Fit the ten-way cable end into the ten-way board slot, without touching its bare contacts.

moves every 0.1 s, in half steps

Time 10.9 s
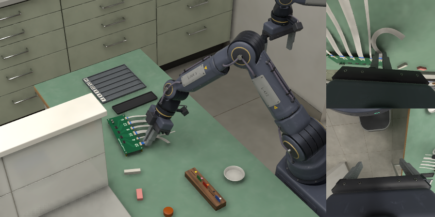C540 R594770641500600500416500446110e672713634 L481835597455587480540500408010e559729587

L493498495
L493498493
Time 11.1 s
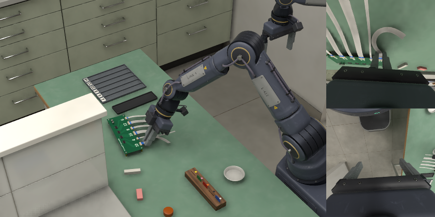C540 R594770641500600500416500446110e672713634 L480835597455587481540500408010e559729587

L491498494
R502500500 L488498492
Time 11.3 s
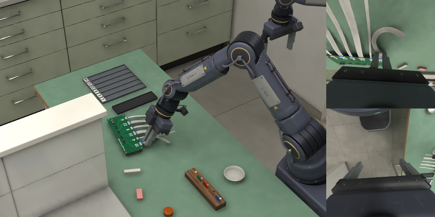C540 R594770641500600500416500446110e672713634 L480835597456588481540500408010e559729587

hold
L488496492
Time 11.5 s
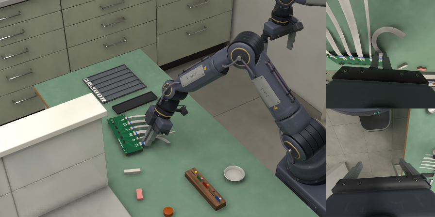C540 R594770642500600500416500446110e672713634 L480835597456588481540500408010e558729587

L488496492
R502498498
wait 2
L495496495
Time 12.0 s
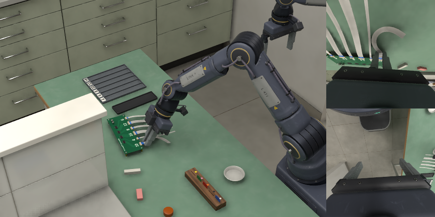C540 R594770641500600500416500446110e672713634 L480835597456588481540500408010e558729586

L502498498
L506498499
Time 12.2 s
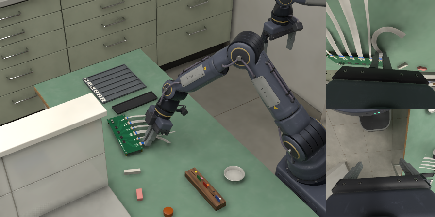C540 R594770641500600500416500446110e672713634 L480835597456588481540500408010e559729587

R502498498 L508498501
L508496501
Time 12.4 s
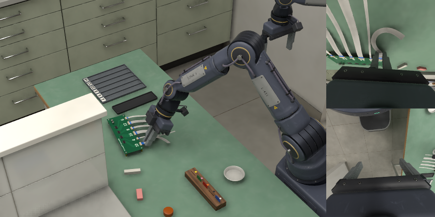C540 R594770641500600500416500446110e672713634 L481835597455587481540500408010e559729587

hold
hold
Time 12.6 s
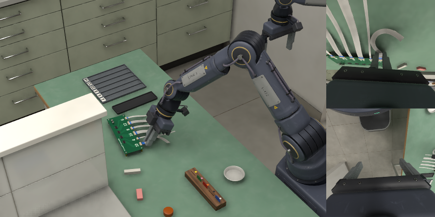C540 R594770641500600500416500446110e672713634 L481835597455587480540500408010e559729587

hold
L504498499
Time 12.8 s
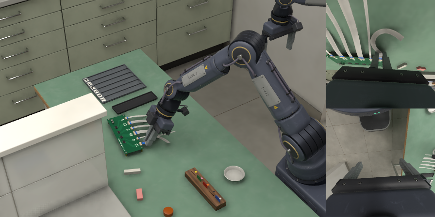C540 R594770641500600500416500446110e672713634 L481835597455587480540500408010e560729587

hold
hold
hold
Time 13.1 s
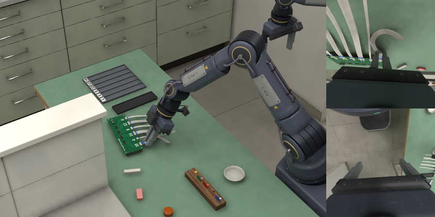C540 R594770641500600500416500446110e672713634 L481835597455587480540500408010e560729588

L502498500503500493500
L504496499506500487500
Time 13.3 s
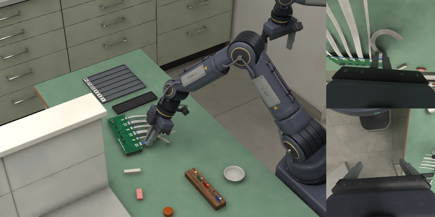C540 R594770641500600500416500446110e672713634 L481835597458589481540500408010e559729587

L502494500506500489500
L504496499505500493500
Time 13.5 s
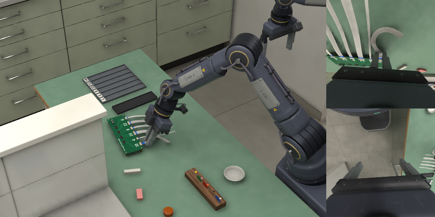C540 R594770641500600500416500446110e672713634 L482835597461591483540500408010e557728583

hold
hold
